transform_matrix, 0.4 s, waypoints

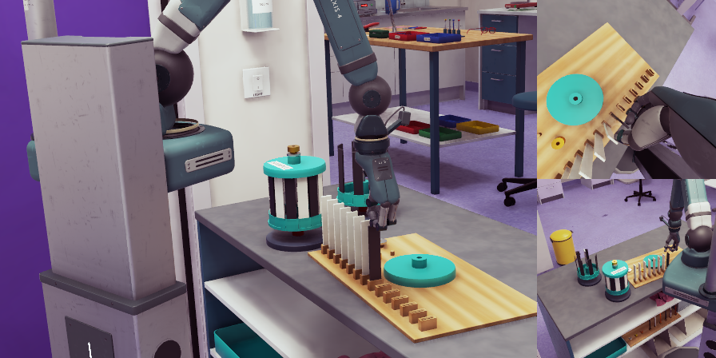R 326 -263 156, 30 52 -80, -39 -70 -60, 3, tips 15 38 124, 21 54 98, 4 57 103. Base. Camera -900 -1119 628, 71 65 -25, 66 -75 -6
matrix: 0.871 -0.391 0.298 0.326 -0.492 -0.697 0.522 -0.263 0.004 -0.601 -0.799 0.156; gripper: 0.003; thumb: 0.015 0.038 0.124; index: 0.021 0.054 0.098; middle: 0.004 0.057 0.103
base: 0.000 0.000 0.000

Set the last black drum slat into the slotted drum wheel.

matrix: 0.875 -0.386 0.292 0.325 -0.484 -0.699 0.526 -0.262 0.001 -0.601 -0.799 0.116; index: 0.022 0.054 0.098; middle: 0.004 0.058 0.103
